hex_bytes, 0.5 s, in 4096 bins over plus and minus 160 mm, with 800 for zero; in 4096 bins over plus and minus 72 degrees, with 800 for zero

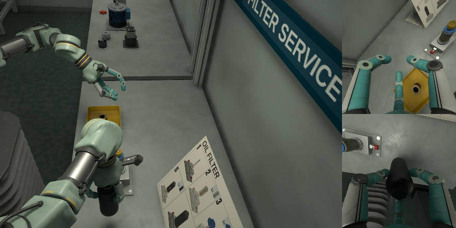R -115 722 422, 0 100 0, -17 -1 -99, 51, tips 0 -32 146, 29 17 146, -30 18 146. L -145 680 821, 72 67 -17, -23 0 -97, 40, tips 0 28 147, 25 -14 147, -24 -14 146. Base. Camera 931, 7 68 73, 100 -10 0

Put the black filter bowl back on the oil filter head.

81752C599806803255BE8800800800800800800800800800800800800800800800B6F800800800800800800800800800800800800
